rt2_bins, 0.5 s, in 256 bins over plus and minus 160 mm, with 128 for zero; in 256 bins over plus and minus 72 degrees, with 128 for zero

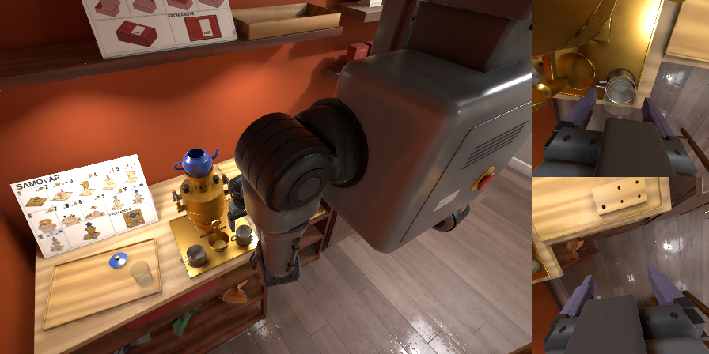R 367 -270 1028, 16 -1 -99, -7 -100 0, 94. L 417 130 885, 1 0 -100, -3 -100 0, 82. Base. Camera -185 415 1732, 63 -40 -67, -51 -86 3

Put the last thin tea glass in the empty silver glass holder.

0 128 128 128 128 128 128 0 130 139 193 127 122 121 32 128 128 128
